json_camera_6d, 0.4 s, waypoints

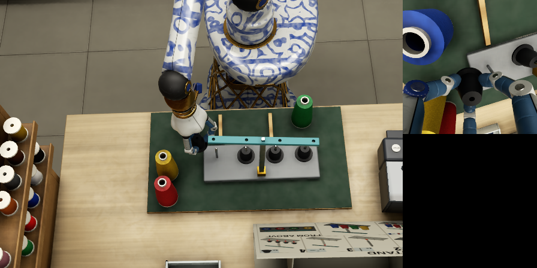R -10 18 1544, 20 52 83, 69 53 -50, 28, tips 0 -22 146, 20 10 146, -19 10 146. Base. Camera 2401, -7 -43 -90
{"arm": {"position": [-0.010, 0.018, 1.544], "rotation": [0.700, -0.668, 0.252, 0.685, 0.530, -0.500], "gripper": 0.028, "thumb": [0.000, -0.022, 0.146], "index": [0.020, 0.010, 0.146], "middle": [-0.019, 0.010, 0.146]}, "base": [0.000, 0.000, 0.000]}

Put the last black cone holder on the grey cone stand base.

{"arm": {"position": [0.004, 0.017, 1.530], "rotation": [0.872, -0.467, 0.144, 0.462, 0.690, -0.557], "gripper": 0.013, "thumb": [0.000, -0.014, 0.143], "index": [0.008, 0.006, 0.141], "middle": [-0.007, 0.004, 0.141]}, "base": [0.000, 0.000, 0.000]}
